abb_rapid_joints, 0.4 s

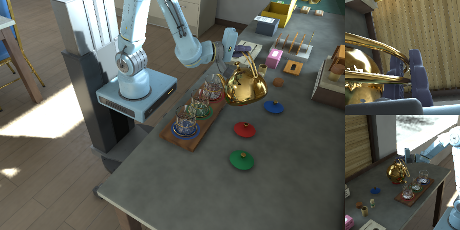R joints 2 10 -15 129 -41 -79 -26, 549 31 269, 77 63 -6, 9 -1 100, 8. Torso joints 393. Camera 721 -728 660, -38 63 -68, 85 52 1
MoveAbsJ [1.6,10.3,-14.8,128.6,-41.2,-79.3,-25.9], vmax, fine, tool0;
g_MoveTo 8.0;
Set_torso [393.2];

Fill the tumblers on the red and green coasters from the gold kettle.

MoveAbsJ [1.8,10.7,-14.9,127.8,-42.3,-78.6,-24.3], vmax, fine, tool0;
g_MoveTo 0.0;
